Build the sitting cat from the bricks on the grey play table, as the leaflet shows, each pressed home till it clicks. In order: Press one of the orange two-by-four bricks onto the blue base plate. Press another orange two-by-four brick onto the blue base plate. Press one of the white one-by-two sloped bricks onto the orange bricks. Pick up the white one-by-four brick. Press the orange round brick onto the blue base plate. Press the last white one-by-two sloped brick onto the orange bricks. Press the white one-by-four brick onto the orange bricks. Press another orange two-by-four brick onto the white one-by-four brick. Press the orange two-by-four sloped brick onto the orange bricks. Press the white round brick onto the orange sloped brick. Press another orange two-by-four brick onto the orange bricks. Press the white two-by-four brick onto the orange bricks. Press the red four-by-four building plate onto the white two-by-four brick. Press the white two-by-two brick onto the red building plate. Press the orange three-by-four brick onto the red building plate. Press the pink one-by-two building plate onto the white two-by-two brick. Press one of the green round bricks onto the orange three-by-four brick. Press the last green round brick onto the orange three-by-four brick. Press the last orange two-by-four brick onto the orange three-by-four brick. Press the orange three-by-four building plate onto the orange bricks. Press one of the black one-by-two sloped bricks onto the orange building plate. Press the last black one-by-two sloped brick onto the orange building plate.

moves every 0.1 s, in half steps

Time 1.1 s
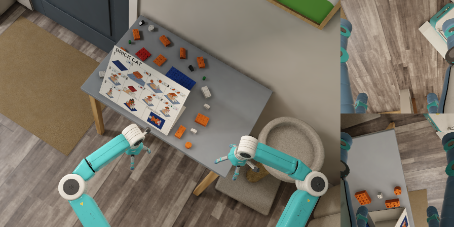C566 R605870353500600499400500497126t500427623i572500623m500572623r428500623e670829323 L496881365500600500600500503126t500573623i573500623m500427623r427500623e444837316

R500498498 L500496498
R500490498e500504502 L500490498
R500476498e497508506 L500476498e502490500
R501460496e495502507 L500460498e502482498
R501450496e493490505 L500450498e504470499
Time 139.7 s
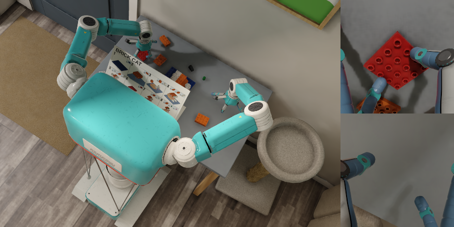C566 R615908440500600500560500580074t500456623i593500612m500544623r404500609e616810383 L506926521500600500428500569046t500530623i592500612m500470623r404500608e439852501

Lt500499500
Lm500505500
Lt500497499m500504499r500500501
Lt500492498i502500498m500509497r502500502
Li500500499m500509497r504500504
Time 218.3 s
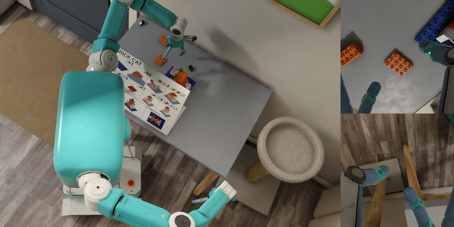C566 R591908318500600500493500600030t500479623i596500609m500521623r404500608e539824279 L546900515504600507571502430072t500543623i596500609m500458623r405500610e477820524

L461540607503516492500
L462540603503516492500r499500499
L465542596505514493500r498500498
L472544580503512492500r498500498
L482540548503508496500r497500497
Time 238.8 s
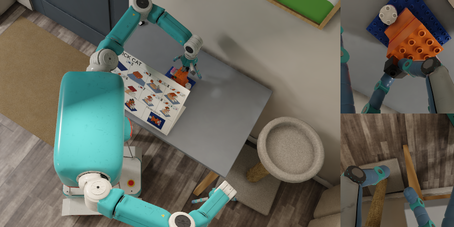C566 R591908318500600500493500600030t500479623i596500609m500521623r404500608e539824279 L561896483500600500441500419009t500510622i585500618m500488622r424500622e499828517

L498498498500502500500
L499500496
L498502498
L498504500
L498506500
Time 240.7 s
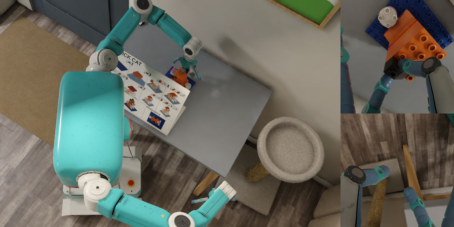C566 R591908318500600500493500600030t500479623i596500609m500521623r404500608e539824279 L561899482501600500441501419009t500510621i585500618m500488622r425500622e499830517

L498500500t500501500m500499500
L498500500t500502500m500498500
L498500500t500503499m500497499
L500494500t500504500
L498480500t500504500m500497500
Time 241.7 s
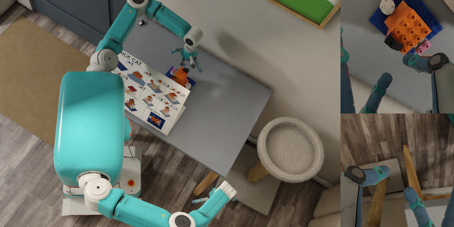C566 R592908318500600500493500600030t500479623i596500609m500521623r404500608e539824279 L558884487501600500441501419024t500519623i588500616m500481623r412500614e493822520

L436524603502492500500m500504501r492500494
L436530603502494500500t500498500m500502500
L436530603502494498500t500493497i501500499m500511495r499500500
L434530602502494498500t500499499i500500499m500503499r499500500
L434530602502494498500t500494497i499500501m500509496r502500502
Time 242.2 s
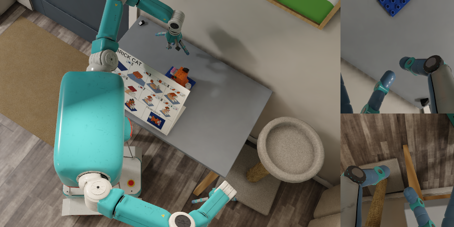C566 R591908318500600500493500600030t500479623i596500609m500521623r404500608e539824279 L540893516501600502446502416011t500513621i595500609m500489621r404500608e472814524

L436530601502492498500t500491495i495500504m500513493r504500504
L436530603502492498500t500490495m500513492r507500506
L436530603502494498500t500505503i501500499m500492504r498500498
L436530603502494498500t500508505
L436530603502494498500r497500497
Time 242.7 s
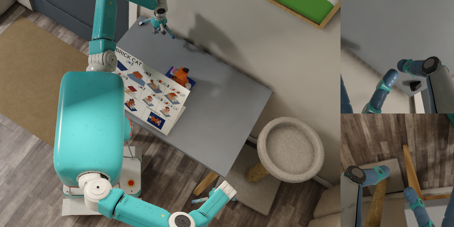C566 R591908318500600500493500600030t500479623i596500609m500521623r404500608e539824279 L522902544503600504452504412008t500512622i594500610m500490621r407500611e463809523

L436530601502494500500r497500497
L436530601504494501500r497500497
L439532593504494499500r497500497
L447530582502494498500
L467530553
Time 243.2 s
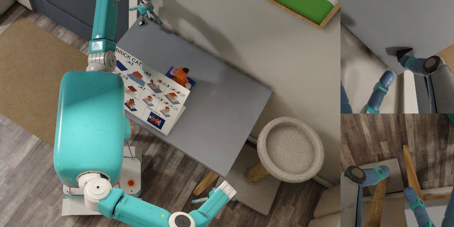C566 R591908318500600500493500600030t500479623i596500609m500521623r404500608e539824279 L506911570503600506457506410016t500515623i596500609m500485623r407500612e464815524

L484526524
L495516507
L498506500
hold
hold
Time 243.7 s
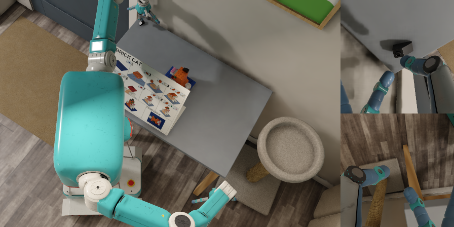C566 R591908318500600500493500600030t500479623i596500609m500521623r404500608e539824279 L504915573503600506458506410016t500515623i596500609m500485623r408500612e465819525

hold
L500516500
L500532500
L500538500e518522501
L498530500
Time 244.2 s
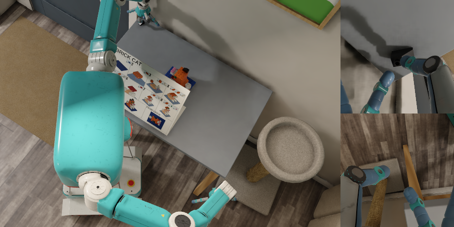C566 R591908318500600500493500600030t500479623i596500609m500521623r404500608e539824279 L504921573503600506458506410016t500515623i596500609m500485623r408500612e468822526

L500514498
hold
hold
Lt500495500m500504500
L500498500
Lt500494500m500505500
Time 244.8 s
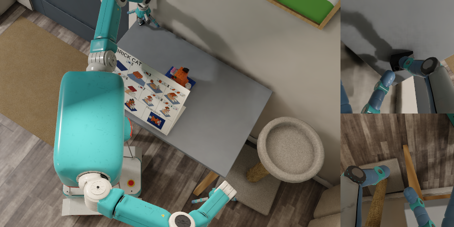C566 R591908318500600500493500600030t500479623i596500609m500521623r404500608e539824279 L504923573503600506458507410011t500511623i596500609m500487623r408500612e469824526

Lt500494500m500503500
Lt500498499m500503499
Lt500495496i498500501m500508495r497500498
Lt500495496i495500504m500509495r499500499
Li495500504r501500501
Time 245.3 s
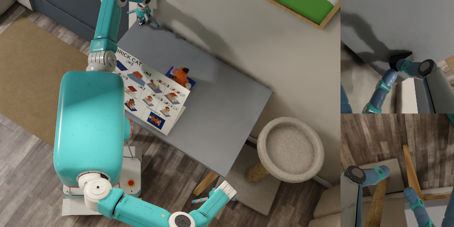C566 R591908318500600500493500600030t500479623i596500609m500521623r404500608e539824279 L504923573503600506458507410004t500508623i594500610m500490622r407500611e469824526

Lr503500502
Li496500503r504500503
Lt500497499i495500504m500506497r504500503
L499494496t500496498i494500504m500507496r506500504
L500490486i494500504m500509495
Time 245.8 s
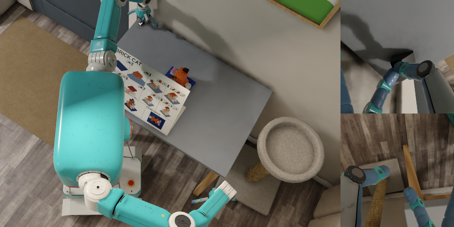C566 R591908318500600500493500600030t500479623i596500609m500521623r404500608e539824279 L504922572503600506458507410000t500505621i586500616m500493621r413500616e468823526

L502490464t500496497i494500503r506500504
L501494447i494500503r506500503
L501502458i494500503r506500503
L502506478i495500503r505500503
L499506492i496500502r505500503
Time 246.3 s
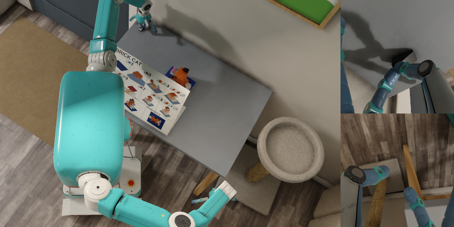C566 R591908318500600500493500600030t500479623i596500609m500521623r404500608e539824279 L505923563503600506458507410000t500505620i578500621m500495620r421500620e466818525

Lm500506496r504500502
Lt500499499i503500498m500502498r498500499
L498500500t500505501i511500494m500495501r487500492
Lt500509502i516500490m500491503r486500491
Lt500509503i514500491m500490504r488500492
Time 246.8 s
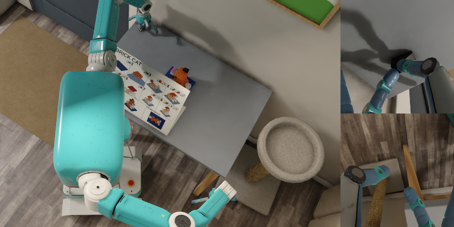C566 R591908318500600500493500600030t500479623i596500609m500521623r404500608e539824279 L505923563503600506458507410005t500511622i588500615m500493619r412500615e466818525

Lt500506502i511500492m500490505r490500492
Lm500489505
Lm500489505
Lm500489505
Lm500489505
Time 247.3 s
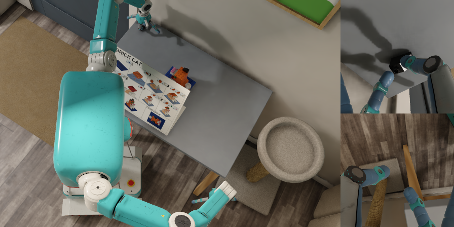C566 R591908318500600500493500600030t500479623i596500609m500521623r404500608e539824279 L505923563503600506458507410019t500515623i596500608m500483624r404500609e466818525

Lm500497501
Lm500503499
Lm500505498
L500494500
L500482500
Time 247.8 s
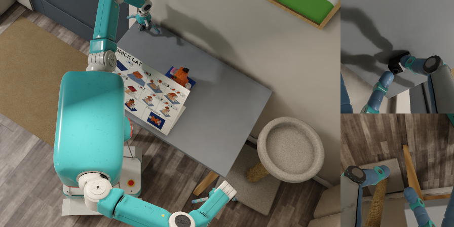C566 R591908318500600500493500600030t500479623i596500609m500521623r404500608e539824279 L505923563503600506458507410018t500515623i596500608m500484624r404500608e466818525

L500466500500494500500t500504500m500497499
L498462500498468500500t500505500m500496500
L496468499496438501500m500496500
L494480499494420501500
L494490497494412501500
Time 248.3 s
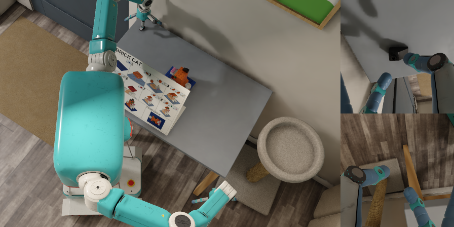C566 R591908318500600500493500600030t500479623i596500609m500521623r404500608e539824279 L504915563500600503505503400026t500520623i596500608m500481623r404500608e464814524

L494494497494412499500
L496496499496422499500
L496502499496444499500
L496508497498468498500
L498508500
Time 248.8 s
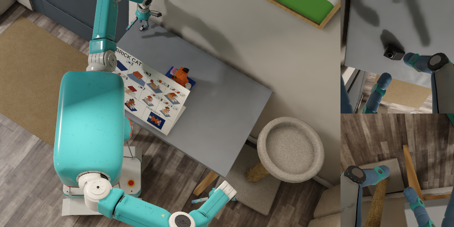C566 R591908318500600500493500600030t500479623i596500609m500521623r404500608e539824279 L504916562500600500555500417026t500520623i596500608m500480623r404500608e464815524

L498504500500498500500
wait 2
L498496500500500500500
hold
L500498502
L500502502503494494500
